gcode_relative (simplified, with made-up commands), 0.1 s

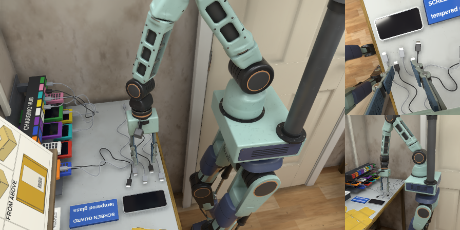R 361 27 78, 0 14 -99, 100 4 1, 47. Base. Camera 416 746 929, -15 -73 -67, -98 17 3

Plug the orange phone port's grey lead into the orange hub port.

G91 G1 X0.4 Y5.0 Z-7.9 A-0.1 B0.3 C-0.8 S23.9
